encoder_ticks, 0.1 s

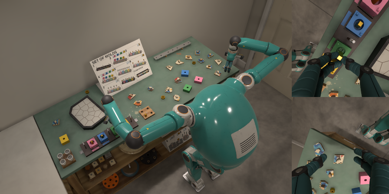R joints -38 91 86 134 -69 99 100, 287 -390 108, 0 -1 -100, -51 86 0, 67, tips 0 -43 145, 12 42 147, -12 42 147. L joints 121 124 -91 106 -76 90 37, 373 540 90, 0 0 -100, 87 49 0, 0, tips 0 10 145, 12 -12 148, -12 -3 145. Torso joints 354. Base. Camera -495 777 1354, 56 -32 -76, -56 -82 -7
1616,3089,3031,3571,1263,3175,3190,67,0,-43,145,12,42,147,-12,42,147,3425,3462,1014,3248,1189,3074,2463,0,0,10,145,12,-12,148,-12,-3,145,354,0,0,2048

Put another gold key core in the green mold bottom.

1615,3089,3030,3571,1263,3175,3190,68,0,-43,145,12,42,147,-12,42,147,3417,3455,1007,3239,1192,3068,2467,0,0,3,143,12,-2,144,-12,-3,145,354,0,0,2048
